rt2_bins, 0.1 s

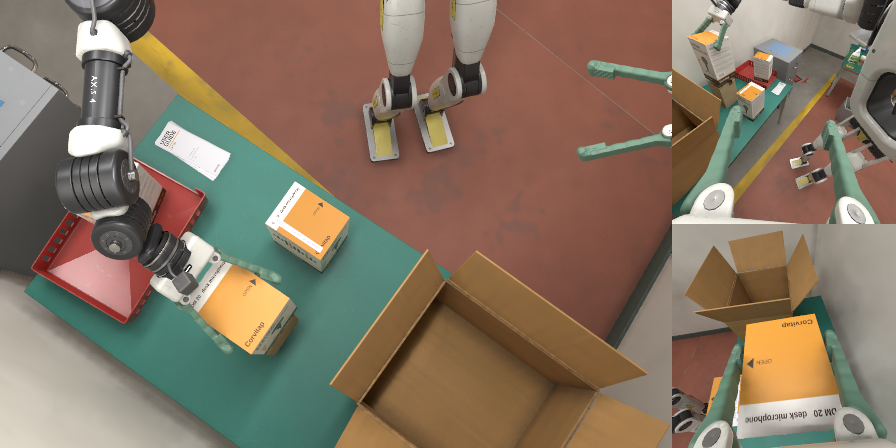R 660 -546 432, 57 57 -60, 71 -71 0, 119. L 472 31 569, -34 -81 -48, -93 37 3, 124. Camera 753 -427 1447, -20 5 -98, 19 98 1

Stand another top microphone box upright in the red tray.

0 128 128 128 128 128 128 19 128 128 128 128 128 128 0
